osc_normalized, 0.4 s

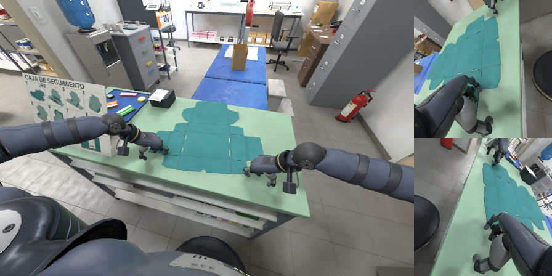R 413 -100 13, -5 -14 -99, 29 95 -15, 42, tips 15 8 117, 15 86 118, 6 44 74, -10 41 66, -22 39 59. L 397 340 15, -9 12 -99, -64 75 15, 42, tips 15 -8 117, 15 -85 119, 6 -44 74, -10 -40 67, -22 -39 60. Base. Head 16 49. Camera 125 22 534, 64 19 -75, 28 -96 0

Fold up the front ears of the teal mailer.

[0.050, -0.387, -0.002, 0.002, 0.000, 0.158, 0.14, 0.000, 0.000, 0.000, 0.001, -0.007, -0.002, 0.000, 0.000, 0.000, 0.000, 0.000, 0.000, 0.000, 0.000, 0.000, 0.044, -0.383, 0.000, 0.000, 0.000, 0.000, 0.10, 0.000, 0.000, 0.000, -0.002, -0.006, 0.000, 0.000, 0.000, 0.000, 0.000, 0.000, 0.000, 0.000, 0.000, 0.000, 0.000, 0.000, 0.000, 0.000, 0.000]
